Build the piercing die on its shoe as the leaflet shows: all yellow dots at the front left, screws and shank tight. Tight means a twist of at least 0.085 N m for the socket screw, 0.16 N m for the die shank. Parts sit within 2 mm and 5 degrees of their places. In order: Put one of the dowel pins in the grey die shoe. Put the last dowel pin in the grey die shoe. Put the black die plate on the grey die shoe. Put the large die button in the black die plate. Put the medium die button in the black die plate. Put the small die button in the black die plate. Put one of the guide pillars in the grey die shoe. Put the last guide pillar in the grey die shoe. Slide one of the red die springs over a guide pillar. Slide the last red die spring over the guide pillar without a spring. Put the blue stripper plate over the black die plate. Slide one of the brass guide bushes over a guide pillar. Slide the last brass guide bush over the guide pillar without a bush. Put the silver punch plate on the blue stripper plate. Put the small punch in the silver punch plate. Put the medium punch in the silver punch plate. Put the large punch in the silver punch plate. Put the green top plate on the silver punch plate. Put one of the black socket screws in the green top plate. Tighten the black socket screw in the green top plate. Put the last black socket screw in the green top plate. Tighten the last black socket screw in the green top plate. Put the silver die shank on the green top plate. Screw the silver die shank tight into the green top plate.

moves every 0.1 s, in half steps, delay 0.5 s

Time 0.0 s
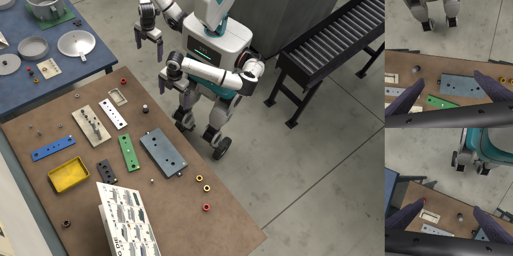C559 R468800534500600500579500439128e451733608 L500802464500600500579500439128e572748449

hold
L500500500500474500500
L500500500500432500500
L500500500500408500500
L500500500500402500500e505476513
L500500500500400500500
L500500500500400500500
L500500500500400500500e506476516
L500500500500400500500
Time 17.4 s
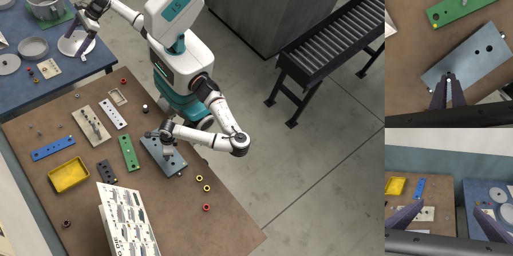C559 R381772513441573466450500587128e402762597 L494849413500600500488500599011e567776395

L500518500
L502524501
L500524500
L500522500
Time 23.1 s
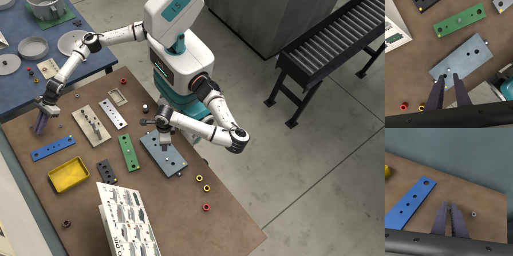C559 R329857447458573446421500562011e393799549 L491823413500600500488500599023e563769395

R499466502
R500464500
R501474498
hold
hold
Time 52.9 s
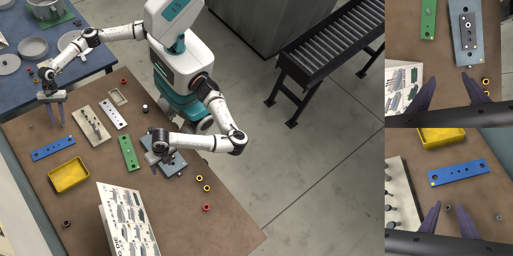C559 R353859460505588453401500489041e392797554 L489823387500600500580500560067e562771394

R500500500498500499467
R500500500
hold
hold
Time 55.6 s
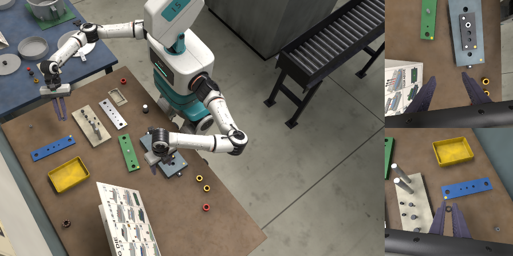C559 R366838456508588453402499481016e391788556 L489823387500600500580500560067e562771394

R601504472501490498500
R601508472500490497500
R601512472498490499500
R600516473500490500500
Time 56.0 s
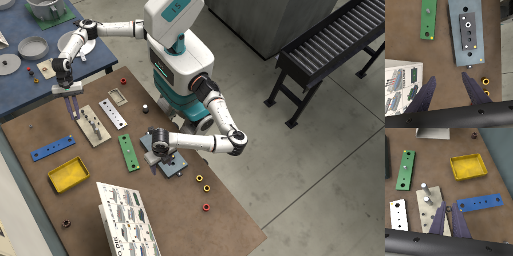C559 R389828450512588454404500473016e391782554 L489823387500600500580500560067e562772394

R601516472500490500500
R601516472500488500500
R600516473500488500500
R600516473500490497500
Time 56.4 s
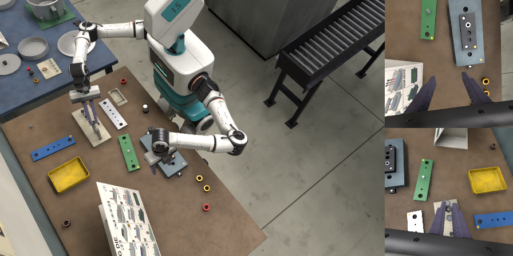C559 R408828445516588455406500467016e392782549 L489823387500600500580500560067e562772394

R600514473500490497500
R600512473500490500500e529490442
R601508472500490500500e534490438
R601508472500490500500
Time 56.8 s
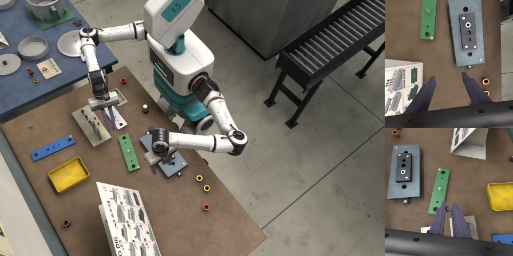C559 R433832438519588457409499458016e396783536 L489823387500600500580500560067e562772394

R601510472498490499500
R600518473498490499500
R595524474498490499500
R580534478499492502500
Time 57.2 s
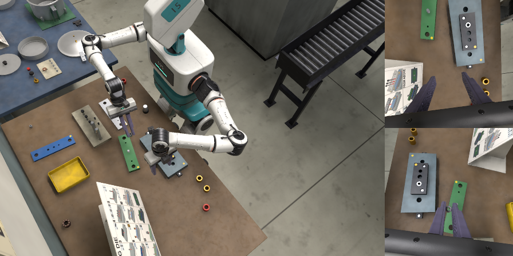C559 R455835433523588459413500452016e402782523 L489823387500600500580500560067e562772394

R563538484498494499500
R541536490498494499500
R523530495
R510518497500498500500
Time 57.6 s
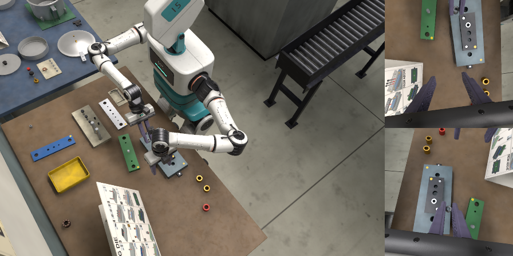C559 R478838427526588460417500445016e413783509 L489823387500600500580500560067e562771394

hold
R500500500
hold
hold
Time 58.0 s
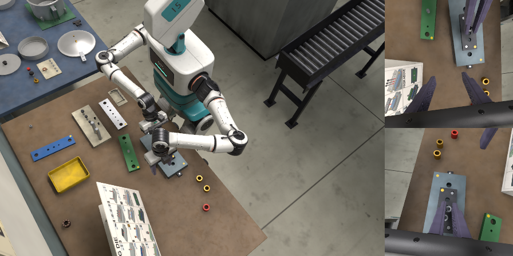C559 R490846424528588461419500441016e419787504 L489823387500600500580500560067e562771394

R500506500
R500514500
R500516500
R500514500
R500514500
R500512500
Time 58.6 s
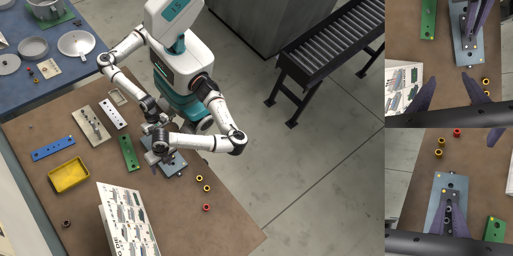C559 R490848423528588462420500441016e419787504 L489823387500600500580500560067e562771394

R500506500
hold
hold
R500500500500500500514
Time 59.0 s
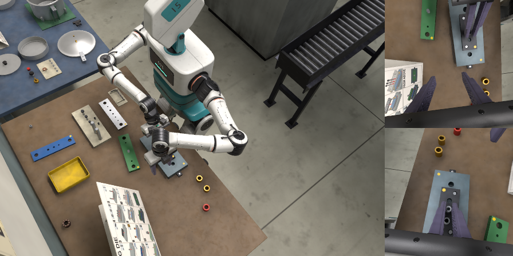C559 R490851423528588462420500441016e419789504 L489823387500600500580500560067e562771394

R500500500500500500512
hold
hold
hold
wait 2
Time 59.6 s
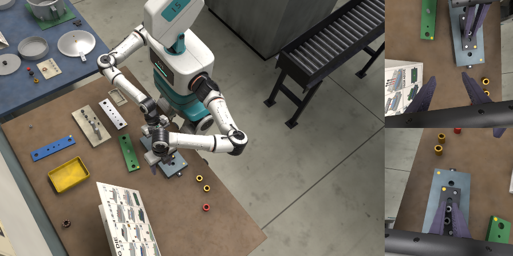C559 R490853423528588461420500441016e419790504 L489823387500600500580500560067e562771394

hold
R496474499498506499510
R489448502498512499500
R469428505498518499500
R450422508497522498500
R427430512497524498500
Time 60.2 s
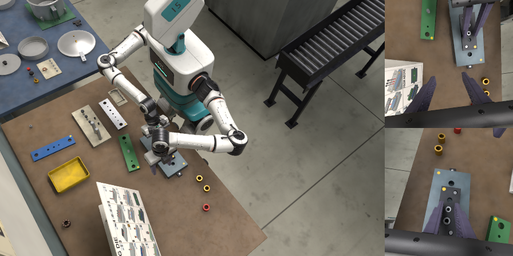C559 R490853423528588462420500441028e419790504 L489823387500600500580500560067e562771394

R411446518497524498500
R401464518497526498500
R397476520497526500500
R394484520497524500500
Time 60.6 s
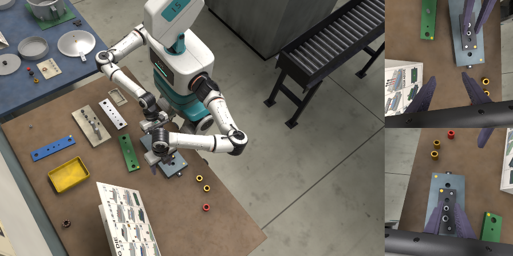C559 R486840424525587457414500449028e415782507 L489823387500600500580500560067e562771394

R394490520497524498500
R393496522497524498500
R393498522497524500500
R392498521497526500500
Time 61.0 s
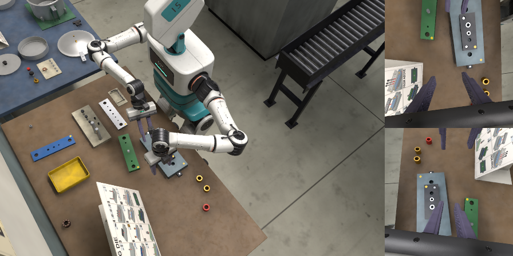C559 R466830428518585451406500467038e405778520 L489823387500600500580500560067e562771394

R393500522497526500500
R393500522497524500500e483502554
R393500522496524502500e486498554
R390502522496526502500
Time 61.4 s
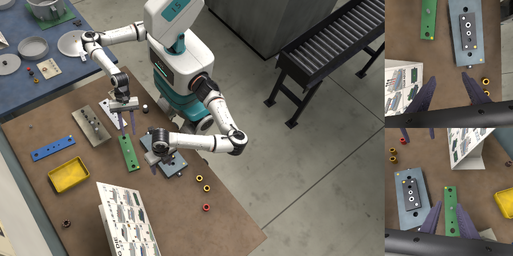C559 R446828432510584446402501482038e398779531 L489823387500600500580500560067e562771394

R390502522497526500500
R392502524497526500500
R394502525496524502500
R394506525496524502500
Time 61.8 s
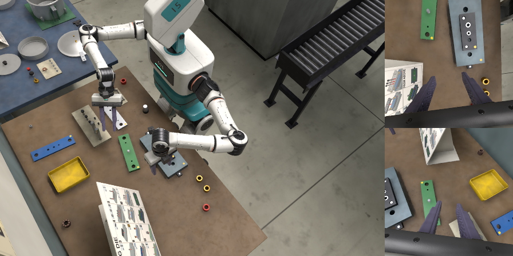C559 R419828437499582443400500503038e393780546 L489823387500600500580500560067e562772394

R393506526496526502500
R393508526496526502500
R393508526496526502500
R393510529496524502500e500500514
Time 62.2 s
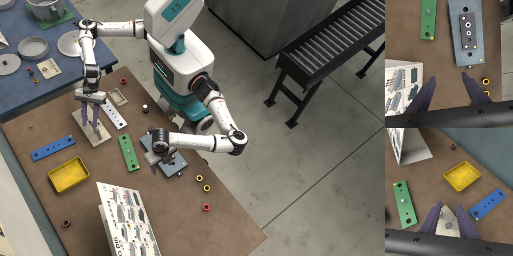C559 R396828442487580442402500522038e391781555 L489823387500600500580500560067e562771394

R395514530496524502500e500502514
R396516529498526503500
R396522529497526505500
R398532525497526505500
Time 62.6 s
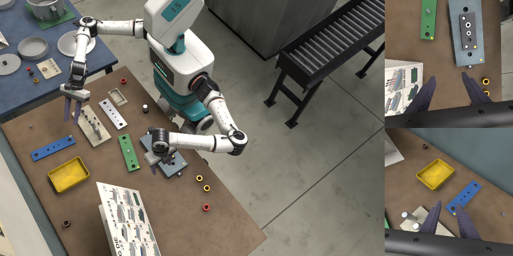C559 R372830447476579443408500540038e391784561 L489823387500600500580500560067e562771394

R399538524496526502500
R407550520498524503500
R414558517497524505500
R431562510497522505500
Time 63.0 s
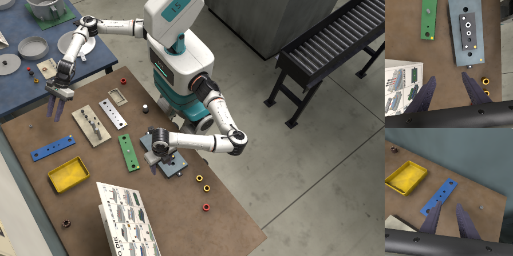C559 R349833453464577447417500556038e390785562 L489823387500600500580500560067e562771394

R447558506498520503500
R464546502498514503500
R477534498499510502500
R490520497
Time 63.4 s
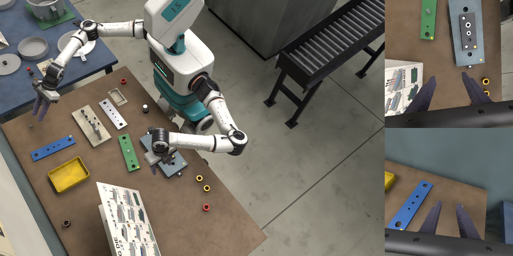C559 R328842458453575453429500571038e391791557 L489823387500600500580500560067e562771394

hold
hold
hold
R498514499
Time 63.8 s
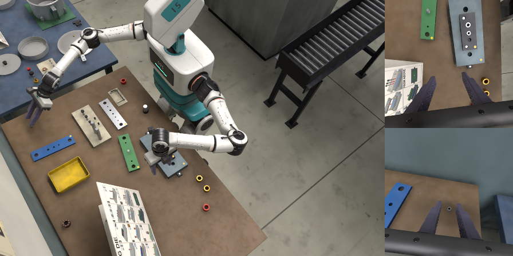C559 R317853459447573458438501579038e392795552 L489823387500600500580500560067e562771394

R495528497
R495532494
R495524494
R495512497
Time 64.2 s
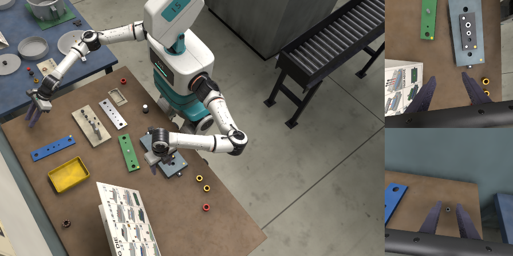C559 R316855459446573459440500580038e392796550 L489823387500600500580500560067e562771394

R498504499
hold
R500500500500500503462
hold
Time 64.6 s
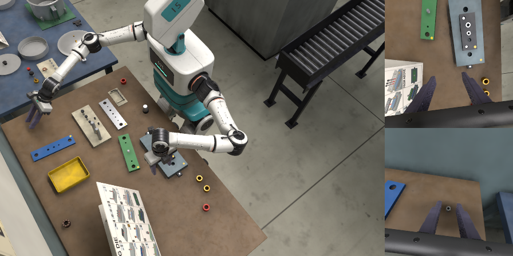C559 R315860458446573459440500580038e393799547 L489823387500600500580500560067e562771394

R500500500500500500500
R499500502
hold
hold
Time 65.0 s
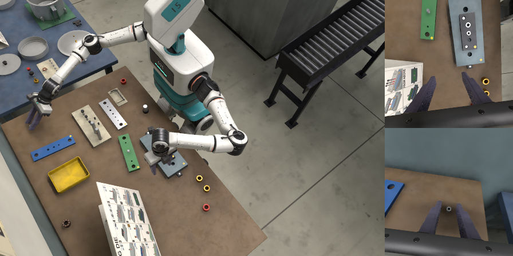C559 R315861458446573459440500580038e394799547 L489823387500600500580500560067e562771394

R500498500
R500488500
R500476500
R500466500
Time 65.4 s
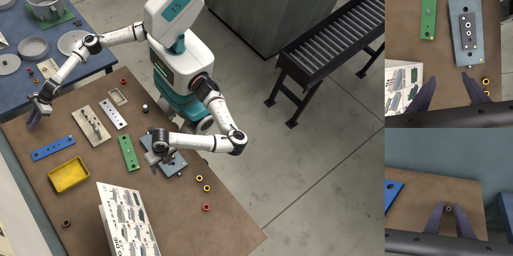C559 R315862458445573459440500580013e394799547 L489823387500600500580500560067e562771394

R500464500
R501476498
hold
R500500500
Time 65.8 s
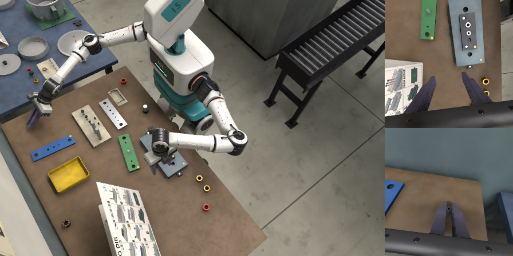C559 R315860458445573459440500580013e393798547 L489823387500600500580500560067e562771394

hold
R503496500
R518482496500494500500
R537464490500488500500
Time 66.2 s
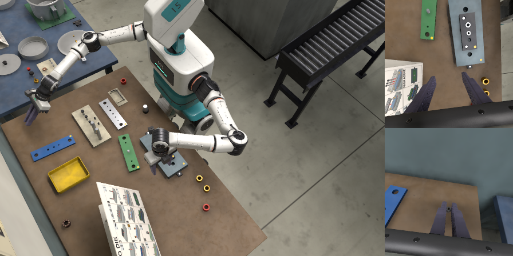C559 R315854458445573459440500580013e393796548 L489823387500600500580500560067e562771394

R563446484500480500500
R584438479501476498500e492464541
R595440474501474498500
R600450473501472498500
R606460473500472497500
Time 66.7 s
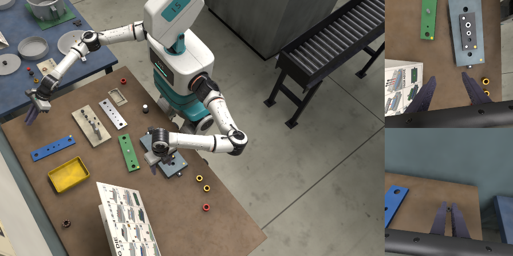C559 R317851457446573457438500578013e392794551 L489823387500600500580500560067e562771394

R609468472500472497500
R613476470500474500500
R614482471500474500500
R614486471501472498500
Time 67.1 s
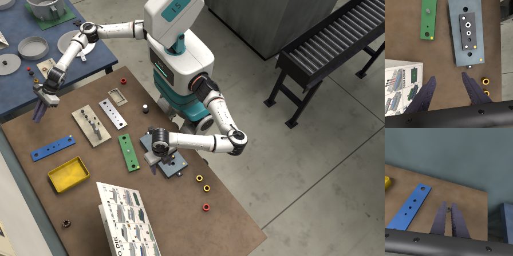C559 R336839453455573449425499566013e391788559 L489823387500600500580500560067e562772394

R614488471501472498500e500492493
R614488471500472500500e500490486
R614488471500472500500e501490481
R613488473500474497500e502490477
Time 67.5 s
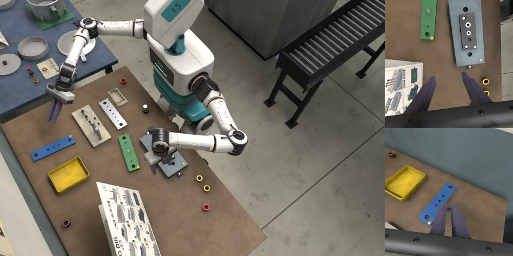C559 R359832447465573441413499550013e390786562 L489823387500600500580500560067e562772394

R615490474501474498500
R615490474500472500500
R615490474500472500500
R615490474500474497500
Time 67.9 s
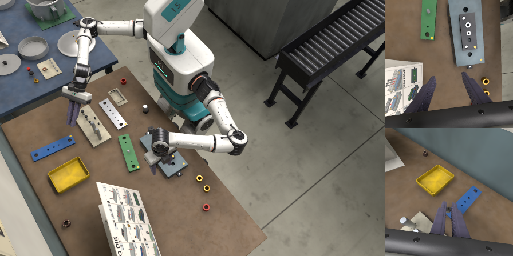C559 R384829441478573435405499531013e391784559 L489823387500600500580500560067e562771394

R615492474500474497500
R615494474500472500500
R613496476500472500500e516492447
R613498476500474500500 Le500500500
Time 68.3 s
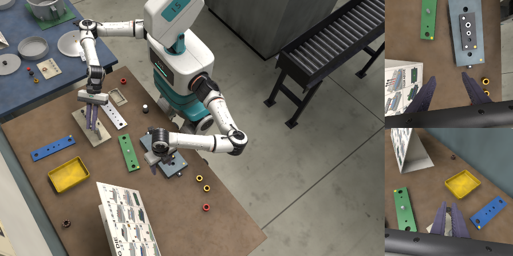C559 R406827436490573433401499514013e391783553 L489823387500600500580500560067e562771394

R613500476500474500500
R613502476498474499500
R612512477498474499500
R611518476500472500500
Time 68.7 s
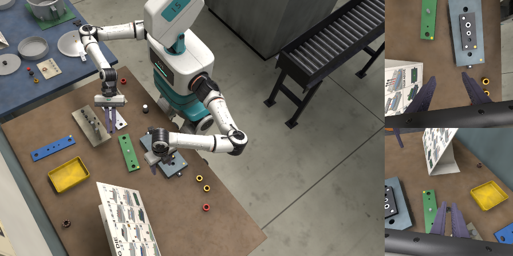C559 R431826431504573432400500494013e393782543 L489823387500600500580500560067e562771394

R610526478500472500500
R604542479498474499500
R594556482498476499500
R574560486498478499500
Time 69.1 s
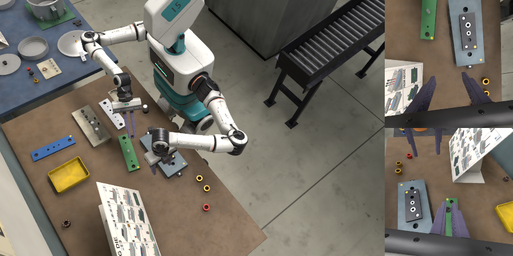C559 R459826425519573434404500472013e401781526 L489823387500600500580500560067e562771394

R553560491500480500500
R533550494500484500500
R521538498500490500500
R510522500
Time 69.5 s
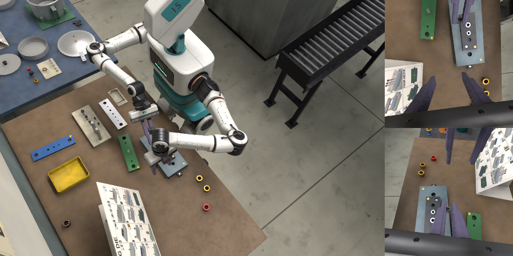C559 R483834420532573440412500453013e410787513 L489823387500600500580500560067e562771394

R503506500500498500500
hold
hold
R497508500
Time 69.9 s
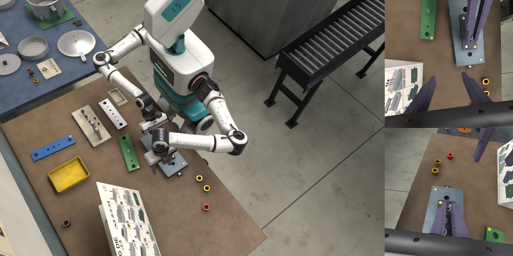C559 R493845418540573445419500442013e414794509 L489823387500600500580500560067e562771394

R497514500
R498516499
R500516500
R502514501
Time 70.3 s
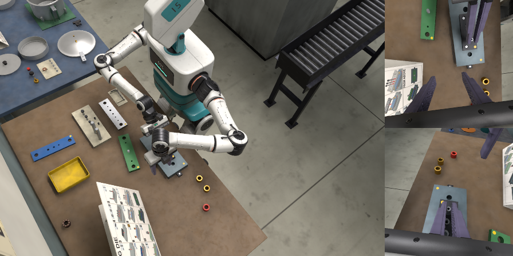C559 R494847418540573445420500440013e414794509 L489823387500600500580500560067e562771394

R500510500
R500506500
hold
hold
